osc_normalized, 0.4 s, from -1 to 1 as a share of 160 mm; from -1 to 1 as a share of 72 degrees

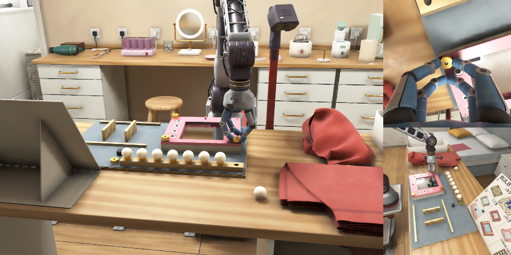R 724 64 867, 0 0 -100, -25 -97 0, 18, tips 19 -18 146, 18 16 146, -18 6 142, -18 -6 142. Base. Camera 1786 86 1314, -92 -15 -37, -15 99 -2

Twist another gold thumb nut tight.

[0.062, 0.070, 0.000, -0.006, 0.003, -0.625, 0.94, 0.000, 0.000, 0.000, 0.000, 0.000, 0.000, 0.000, 0.000, 0.000, 0.000, 0.000, 0.000, 0.000, 0.000, 0.000]
